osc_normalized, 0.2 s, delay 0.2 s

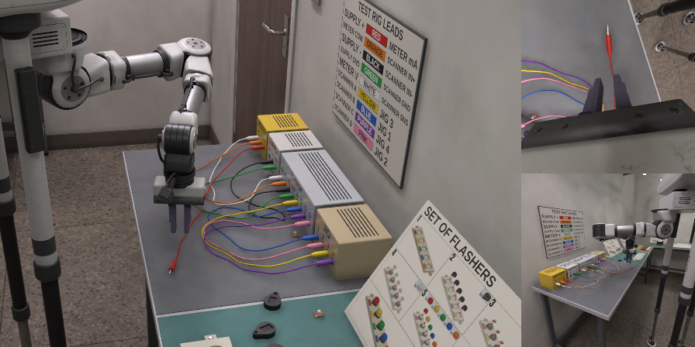R 397 -262 83, 0 0 -100, -81 59 0, 19. Base. Camera -253 -1430 946, 53 71 -47, 82 -58 5

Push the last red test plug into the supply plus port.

[-0.044, -0.034, 0.000, 0.003, -0.008, -0.040, 0.66, 0.000, 0.000, 0.000]
